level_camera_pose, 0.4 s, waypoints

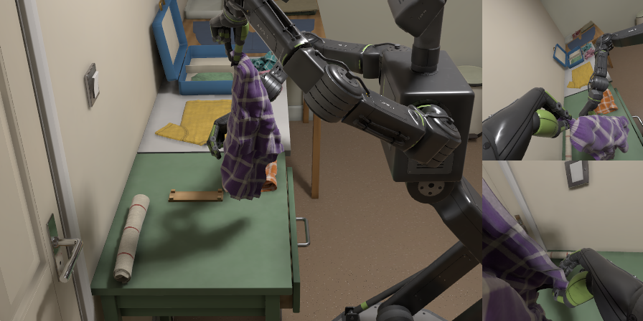R -64 831 1494, -4 65 -76, -100 -1 4, 30, tips 15 24 125, 24 69 126, 6 69 126, -10 40 66, -22 39 60. L -30 547 1456, -3 100 9, 31 9 -95, 0, tips 14 -38 125, 25 -48 125, 4 -49 125, -10 -43 55, -22 -42 51. Base. Camera 1828, -2 50 87, 100 3 0
R484708623496565424400499504030t500500500i500500500m500500500r500500500l500500500 L492637614497600509531509405000t500500500i500500500m500500500r500500500l500500500 B500500500

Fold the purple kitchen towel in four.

R484708624496565424400499504014t500508500i500490500m500490500 L492637614498600508531509405000t504475490i496510496m501510494l501501500 B500501500
